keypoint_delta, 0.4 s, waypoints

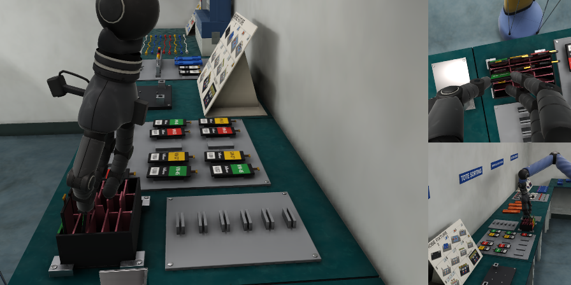R -174 303 537, -26 97 -1, 14 5 99, 33, tips 0 -29 176, 15 30 178, -15 23 177. Camera 416, 0 39 92, 100 0 0

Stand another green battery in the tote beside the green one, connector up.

R490515498513504516509502487t500507498i500490498m500499500
